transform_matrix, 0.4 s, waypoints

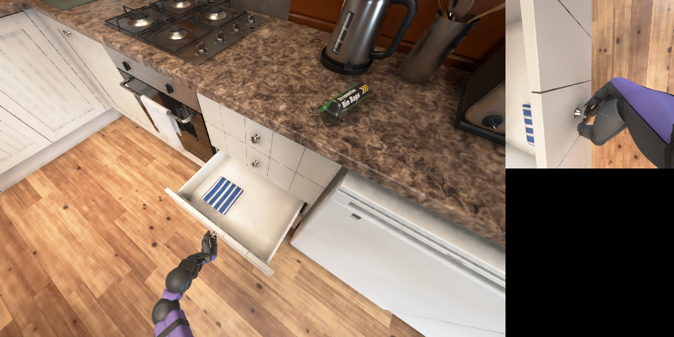R 289 287 51, 74 59 -33, 0 -49 -87, 25, tips 16 23 122, 21 66 123, 4 60 121, -12 59 120, -27 61 108. Base. Head 36 58. Camera 256 41 880, 43 31 -85, 59 -81 0
matrix: 0.673 0.004 0.739 0.289 -0.643 -0.491 0.588 0.287 0.365 -0.871 -0.328 0.051; gripper: 0.025; thumb: 0.016 0.023 0.122; index: 0.021 0.066 0.123; middle: 0.004 0.060 0.121; ring: -0.012 0.059 0.120; little: -0.027 0.061 0.108
base: 0.000 0.000 0.000
head: 0.627 1.013

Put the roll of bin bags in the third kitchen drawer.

matrix: 0.671 0.002 0.741 0.288 -0.642 -0.498 0.583 0.281 0.370 -0.867 -0.333 0.051; gripper: 0.042; thumb: 0.016 0.014 0.121; index: 0.021 0.078 0.123; middle: 0.004 0.075 0.122; ring: -0.012 0.076 0.120; little: -0.027 0.077 0.108
base: -0.001 0.000 0.000
